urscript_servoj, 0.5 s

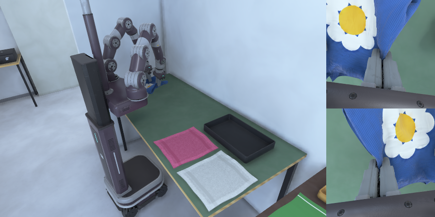R joints -30 38 3 113 35 23 -2, 388 57 948, -1 26 -97, 0 97 26, 7. L joints 8 26 15 119 36 26 -41, 385 174 948, 1 -25 -97, 0 97 -25, 6. Torso joints 744. Base. Camera -462 -1184 1629, 49 70 -52, 79 -61 -7
servoj([-0.5240, 0.6545, 0.0542, 1.9685, 0.6118, 0.4019, -0.0335]) # right
rq_move(235) # right
servoj([0.1317, 0.4478, 0.2682, 2.0769, 0.6245, 0.4484, -0.7110]) # left
rq_move(237) # left
set_torso([0.744])
set_base([0.000, 0.000, 0.0000])

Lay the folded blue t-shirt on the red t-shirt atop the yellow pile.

servoj([-0.5225, 0.6576, 0.0534, 1.9649, 0.6108, 0.4043, -0.0329]) # right
rq_move(243) # right
servoj([0.1314, 0.4503, 0.2674, 2.0743, 0.6238, 0.4502, -0.7101]) # left
rq_move(241) # left
set_base([-0.066, 0.123, -0.0533])
